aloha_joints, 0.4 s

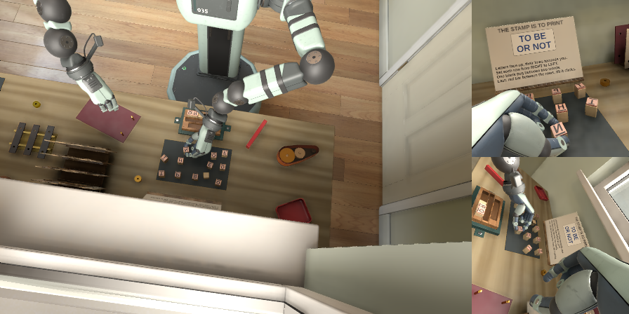R joints 158 47 21 109 23 -29 -73, 495 -240 178, 4 0 -100, 65 76 3, 12, tips 13 22 104, 13 57 105, 5 36 62, -8 34 55. L joints 103 23 60 108 28 40 9, 547 -20 27, 19 -63 -75, -97 -26 -2, 7, tips 13 -24 104, 13 -52 105, 6 -36 62, -9 -34 55. Torso joints 589. Base. Camera 857 101 1026, -30 4 -95, -14 99 8
[1.795, 0.409, 1.043, 1.892, 0.481, 0.698, 0.165, 0.09, 0.013, -0.024, 0.104, 0.013, -0.052, 0.105, 0.006, -0.036, 0.062, -0.009, -0.034, 0.055, 2.757, 0.820, 0.375, 1.899, 0.405, -0.509, -1.279, 0.15, 0.013, 0.022, 0.104, 0.013, 0.057, 0.105, 0.005, 0.036, 0.062, -0.008, 0.034, 0.055, 0.589, 0.000, 0.000, 0.000]

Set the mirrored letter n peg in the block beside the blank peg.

[1.809, 0.412, 1.052, 1.900, 0.502, 0.692, 0.181, 0.00, 0.014, -0.035, 0.101, 0.015, -0.041, 0.101, 0.006, -0.036, 0.057, -0.009, -0.034, 0.051, 2.757, 0.820, 0.375, 1.899, 0.406, -0.509, -1.279, 0.15, 0.013, 0.021, 0.104, 0.013, 0.056, 0.105, 0.005, 0.036, 0.062, -0.008, 0.034, 0.055, 0.589, 0.000, 0.000, 0.000]
